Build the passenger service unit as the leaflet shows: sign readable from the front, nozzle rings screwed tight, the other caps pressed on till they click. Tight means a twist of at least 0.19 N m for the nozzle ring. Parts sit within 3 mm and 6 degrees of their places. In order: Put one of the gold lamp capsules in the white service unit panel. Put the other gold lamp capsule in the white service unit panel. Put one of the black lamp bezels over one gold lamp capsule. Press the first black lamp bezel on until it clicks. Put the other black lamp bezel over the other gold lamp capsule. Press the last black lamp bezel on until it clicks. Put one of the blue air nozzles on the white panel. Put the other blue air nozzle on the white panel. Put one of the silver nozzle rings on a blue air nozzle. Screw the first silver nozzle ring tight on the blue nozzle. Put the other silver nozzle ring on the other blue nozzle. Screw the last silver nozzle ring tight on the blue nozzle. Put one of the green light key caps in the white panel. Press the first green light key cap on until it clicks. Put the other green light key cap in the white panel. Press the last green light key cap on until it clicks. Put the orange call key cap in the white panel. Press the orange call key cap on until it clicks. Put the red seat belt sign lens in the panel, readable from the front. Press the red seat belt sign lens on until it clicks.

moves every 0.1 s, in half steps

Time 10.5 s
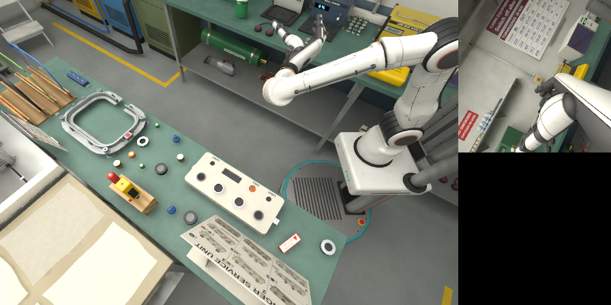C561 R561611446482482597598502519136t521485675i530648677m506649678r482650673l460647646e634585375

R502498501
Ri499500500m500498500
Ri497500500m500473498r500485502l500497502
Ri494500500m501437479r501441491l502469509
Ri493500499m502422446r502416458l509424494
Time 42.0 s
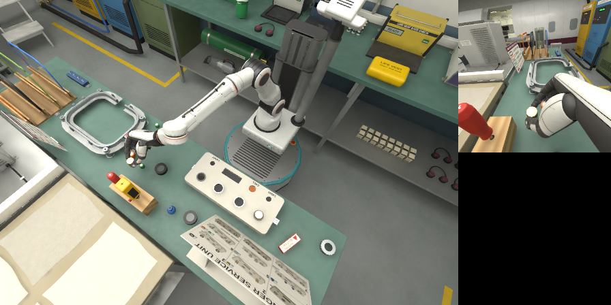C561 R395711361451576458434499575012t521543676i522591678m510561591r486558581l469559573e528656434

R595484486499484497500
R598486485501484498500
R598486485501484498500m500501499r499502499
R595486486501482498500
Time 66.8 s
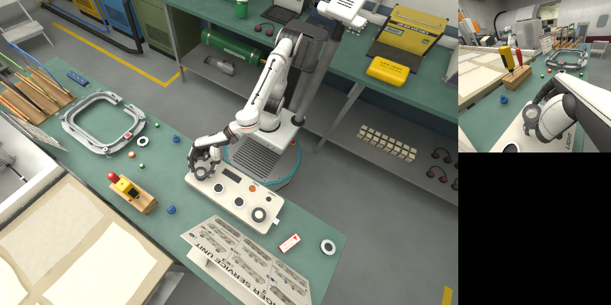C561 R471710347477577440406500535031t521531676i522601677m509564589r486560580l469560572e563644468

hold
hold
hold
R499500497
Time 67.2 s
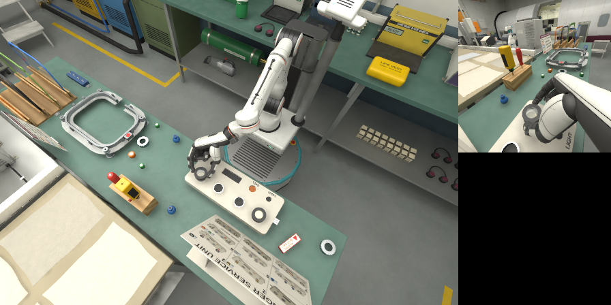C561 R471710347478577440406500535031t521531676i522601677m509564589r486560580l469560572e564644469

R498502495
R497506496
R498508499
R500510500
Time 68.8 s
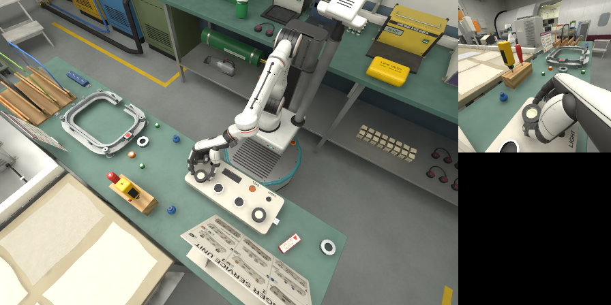C561 R470715347478576440406500535034t522528677i522603678m509564589r486560580l469560572e563644467

Rt500498500i500502500
Rt500494500i500507500m500499503r500499502l500499502
R502498501t500492500i500509500m500498509l501497504
Rm500497511r500498509l501497508
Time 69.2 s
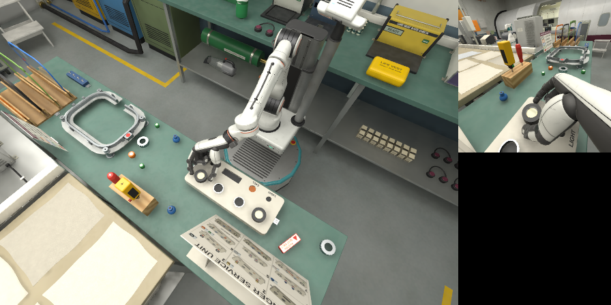C561 R471715346478577440406500535043t522522677i522610678m509562595r486559582l469558575e563644467

Rm500499510r500498506l501499504
Rt499499500m500500507r500499504l500500502
Rt499500500m500500505r500500503l500500502
R499496502i499501500r500500503l500500504
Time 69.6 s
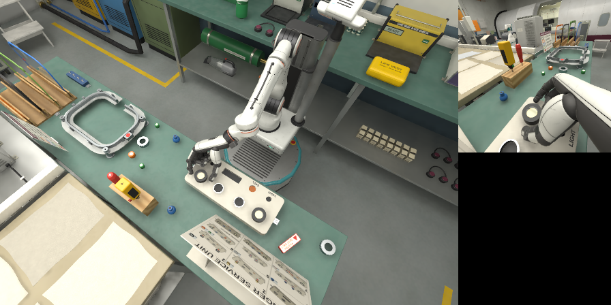C561 R471715346478577440406500535046t521520677i522612678m509562604r486558588l469557579e563644467

R499488502l501500502
R499478502503500499500r500500503l501500502
R496472500508500497500r500500503l501500502
R491470500513500496500
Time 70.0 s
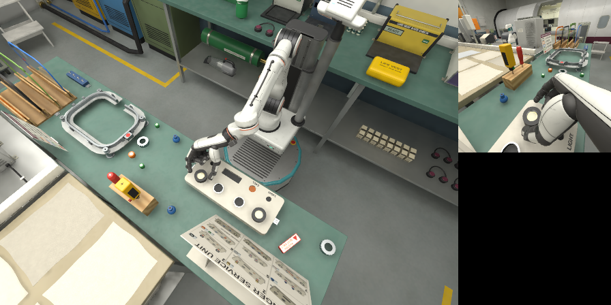C561 R470711347479579443406500535046t521520677i521613678m509561605r486558593l470557583e562644466

R479474505519500494500r500499502l500499501
R469478509520500492500l500499501
R464490509520500492500
R464496509519500494500
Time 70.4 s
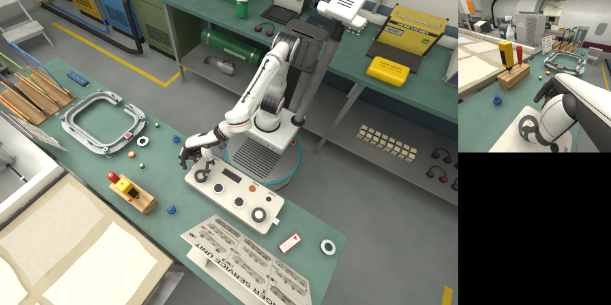C561 R464708349484588455406500534046t521520677i521613678m509561605r486557594l469556584e559644460

R467502508513500496500
R474506507508500497500
R486510506
R495514506
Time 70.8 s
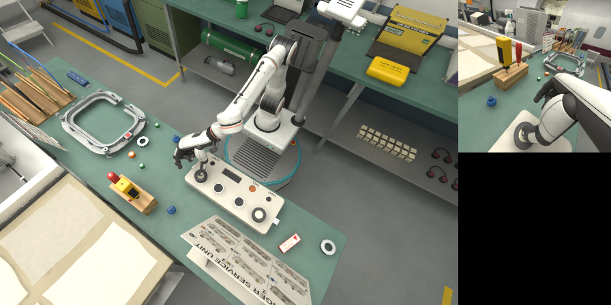C561 R459710350486591460406500534046t521520677i521613678m509561605r486557594l469556584e556645456

R500522504
R502528505
R502542505
R501550503
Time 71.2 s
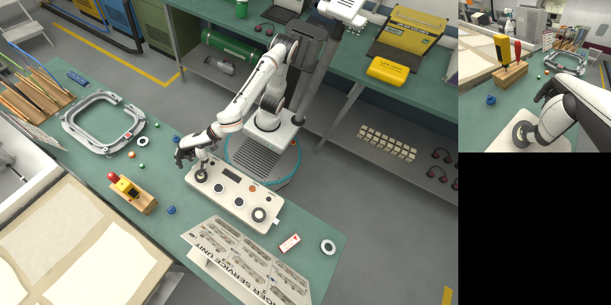C561 R460711351487590458406502533045t526521676i521613678m509561605r486557594l469556584e557644457

R498548499t495499500
Rt492499501
Rt490499501
Rt489499501
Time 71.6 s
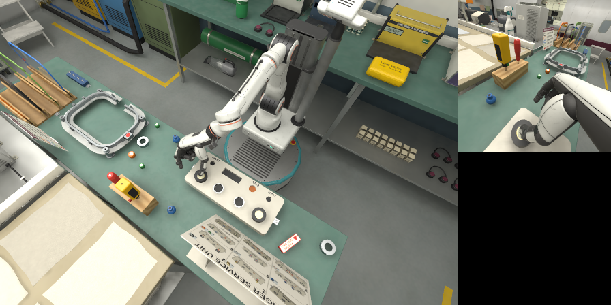C561 R460712352489589457406504533045t527521676i521613678m509561605r486557594l469556584e557644457

R498540495t492502501i501497500
R499524493510504507500t494508500i501491500
R495504488t494511500i500488500
R488482476504504509500t495511500i500489500
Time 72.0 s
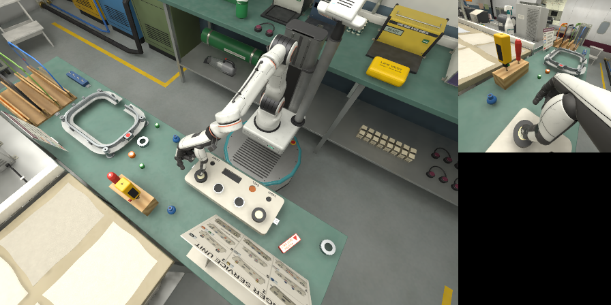C561 R459711350488590459406503534035t522526677i521603678m509561605r486557594l469556584e556645456

R480468460496506512500t498512500i499496500
R472476441487506512500t500503500i500496500
R464496425481506511500t500503500i500497500
R459514421479508510500t500501500i500498500
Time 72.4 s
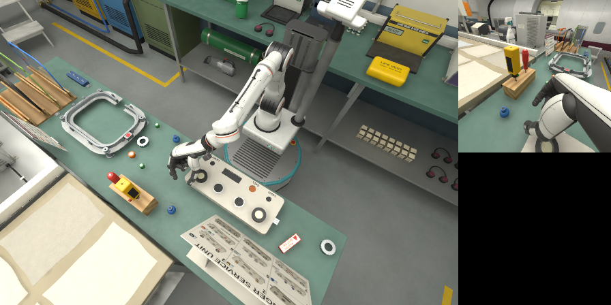C561 R452708335480585451408500538025t521533677i522599678m509561605r486557594l469556584e551646448

R463520423479508510500t501508499i501492499m500500497r500501497l501500498
R468524434482506509500t500501500i500499500m500501500r500501500l501500500
R474524449485504508500t501507499i501492499m500501499r500500498l501500499
R483520467488504505500t500498501i499502501m499500502r500500501l500500501
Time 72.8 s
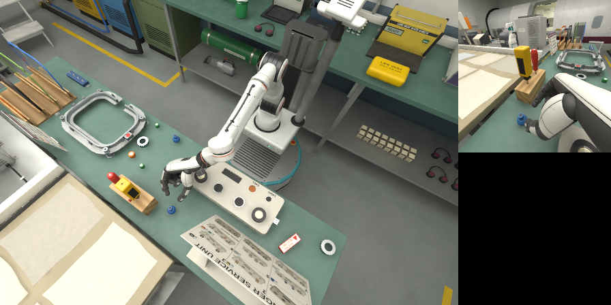C561 R445713322474578443409500542018t522539676i522593677m509562604r486557593l470556584e545650437

R491516482
R496506494
hold
hold
hold
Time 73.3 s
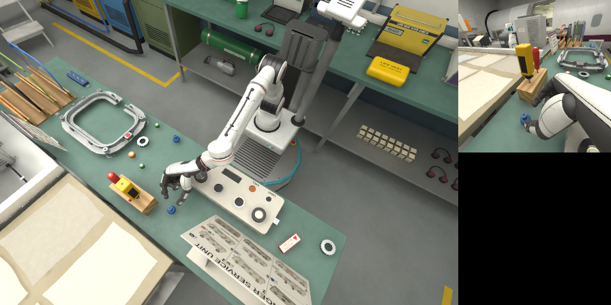C561 R444714320473577442410500543021t522536677i522596678m509561605r486557593l470556584e544651434

R495510493
R491522482
R488530476
R488528476i500501500
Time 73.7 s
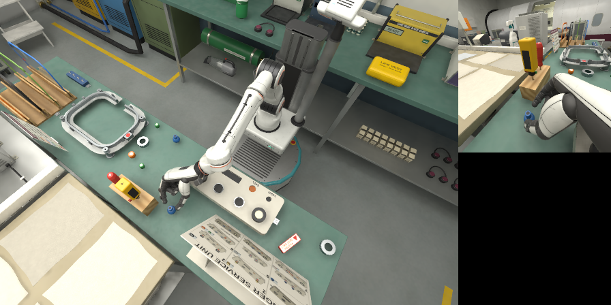C561 R442720315473577442410500543021t522536677i522596678m509561605r486557593l470556584e542653430

R491522482
R496514491
R499506497
hold
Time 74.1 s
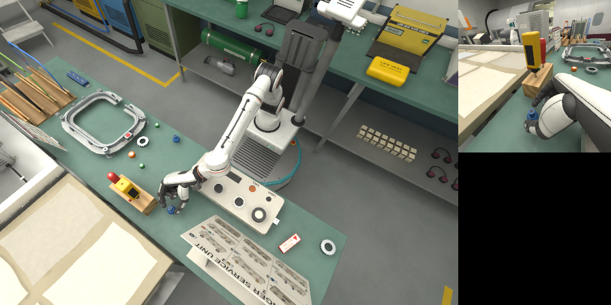C561 R441722313473577442410500543022t522536677i522597678m508561605r486557593l470556584e540655427

hold
R499498502
Rt500504500i500496500
Rt500510500i501490500
Rt500514500i501487500
Rt500513500i502486500
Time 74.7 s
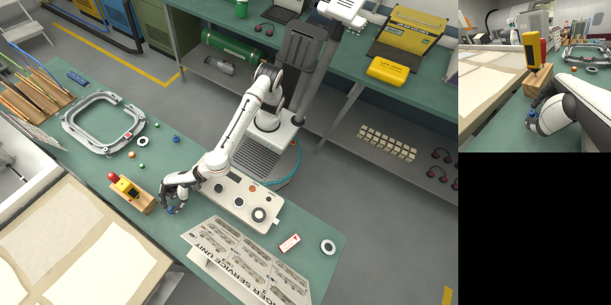C561 R441723313473577442410500543009t522545677i523588679m508561605r486557593l470556584e540655427

Rt500503499i500495499
Rt500506497i501492497m500500498r499500498l501500498
Rt501512495i501487495m500500495r500500496l501500496
Rt501516495i501486495r500500496
